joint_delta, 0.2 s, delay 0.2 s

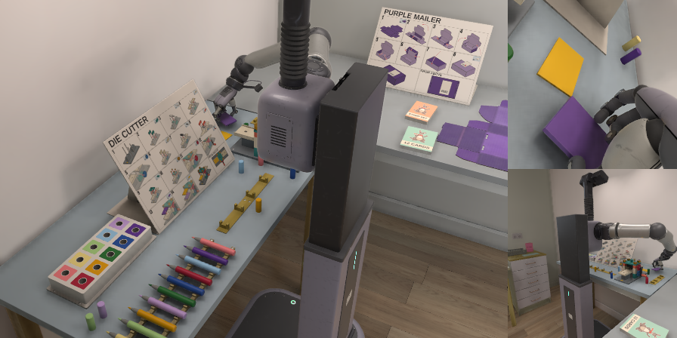R joints 100 77 51 85 -42 -50 -85, 446 -338 20, 0 0 -100, 41 91 0, 27, tips 14 12 91, 13 66 92, 5 37 54, -8 35 48. Torso joints 764. Base. Camera -410 1082 1007, 37 -72 -59, -89 -46 0

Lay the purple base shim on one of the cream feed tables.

R602546513547424418597485t500506499i501492498m500500500r500500500
